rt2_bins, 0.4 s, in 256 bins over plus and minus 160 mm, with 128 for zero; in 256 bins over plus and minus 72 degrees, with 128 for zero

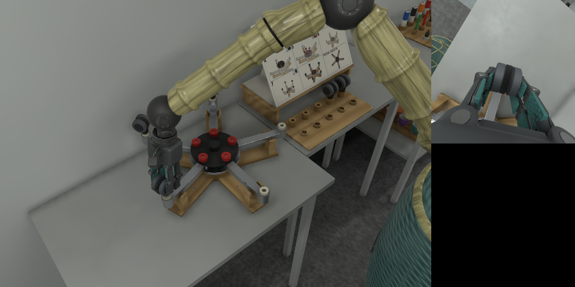R 753 139 158, 0 18 -98, 100 0 0, 41. Camera 192 629 1033, 43 -56 -71, -82 -57 -4

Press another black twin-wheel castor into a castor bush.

0 128 127 121 128 128 128 184
